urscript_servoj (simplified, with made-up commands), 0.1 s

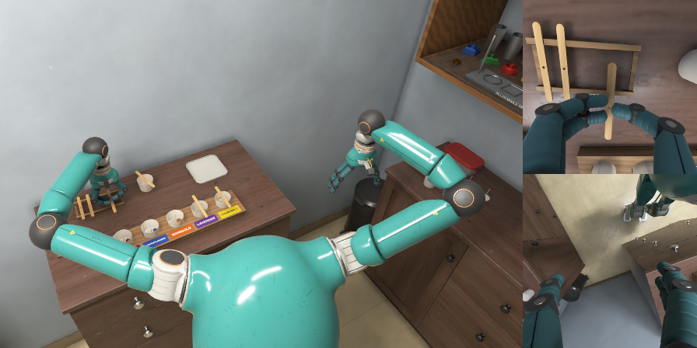R joints 54 132 -3 120 -40 98 126, 283 -336 210, 0 0 -100, 0 100 0, 126, tips 0 -75 146, 12 74 147, -12 74 147. L joints 90 92 -61 92 -79 94 -50, 487 432 42, 0 0 -100, 28 -96 0, 4, tips 0 11 129, 12 -10 131, -12 -10 131. Torso joints 433. Base. Camera -545 149 1099, 71 -16 -69, -19 -98 4
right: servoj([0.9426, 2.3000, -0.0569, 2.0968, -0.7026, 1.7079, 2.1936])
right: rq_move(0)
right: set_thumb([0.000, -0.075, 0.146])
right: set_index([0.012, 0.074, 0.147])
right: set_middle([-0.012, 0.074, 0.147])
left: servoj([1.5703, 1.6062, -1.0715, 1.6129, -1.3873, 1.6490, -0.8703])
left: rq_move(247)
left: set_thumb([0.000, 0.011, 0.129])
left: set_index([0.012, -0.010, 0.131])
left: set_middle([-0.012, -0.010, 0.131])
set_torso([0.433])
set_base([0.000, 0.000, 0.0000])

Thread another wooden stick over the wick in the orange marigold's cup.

left: servoj([1.5889, 1.6298, -1.0382, 1.8025, -1.3472, 1.6637, -0.6824])
left: rq_move(255)
left: set_thumb([0.000, 0.009, 0.128])
left: set_index([0.012, -0.008, 0.130])
left: set_middle([-0.012, -0.007, 0.130])
